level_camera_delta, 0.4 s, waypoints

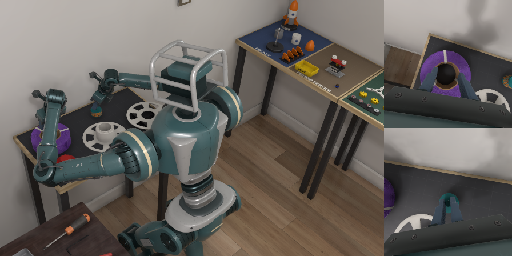R -335 1339 1639, -39 90 17, 40 0 92, 13. L -498 1282 1435, -32 90 29, 68 1 73, 49. Base. Camera 1393, 5 66 75, 100 -8 0

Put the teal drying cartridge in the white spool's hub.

R541437426500488500496 L500500500 B500500500
